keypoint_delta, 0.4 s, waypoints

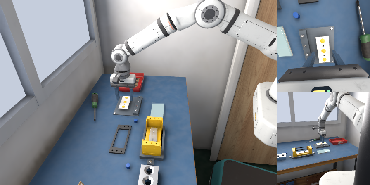R -85 532 790, 1 100 0, -99 1 15, 56. Camera 1371, -2 54 84, 100 3 0

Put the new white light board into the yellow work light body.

R499501497499501499499501499
